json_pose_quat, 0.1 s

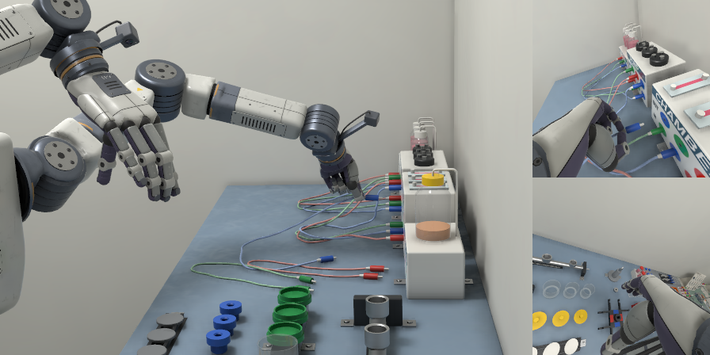R 445 77 345, 0 0 -100, 100 0 0, 96, tips 15 -12 123, 21 106 124, 4 106 125, -13 107 122, -28 104 102. L 257 867 91, 31 18 -93, 60 -80 4, 0, tips 18 -37 106, 19 -52 108, 6 -44 63, -10 -42 57, -22 -42 52. Base. Camera 1240 -638 614, -61 75 -25, 78 62 -5
{"right": {"position": [0.445, 0.077, 0.345], "rotation": [0.000, -0.707, -0.707, 0.000], "gripper": 0.096, "thumb": [0.015, -0.012, 0.123], "index": [0.021, 0.106, 0.124], "middle": [0.004, 0.106, 0.125], "ring": [-0.013, 0.107, 0.122], "little": [-0.028, 0.104, 0.102]}, "left": {"position": [0.257, 0.867, 0.091], "rotation": [0.038, -0.931, -0.315, -0.179], "gripper": 0.000, "thumb": [0.018, -0.037, 0.106], "index": [0.019, -0.052, 0.108], "middle": [0.006, -0.044, 0.063], "ring": [-0.010, -0.042, 0.057], "little": [-0.022, -0.042, 0.052]}, "base": [0.000, 0.000, 0.000]}

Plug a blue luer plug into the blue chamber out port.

{"left": {"position": [0.276, 0.877, 0.082], "rotation": [0.040, -0.932, -0.313, -0.181], "thumb": [0.019, -0.041, 0.104], "index": [0.020, -0.048, 0.106], "middle": [0.006, -0.044, 0.064], "ring": [-0.010, -0.043, 0.056], "little": [-0.021, -0.042, 0.052]}}
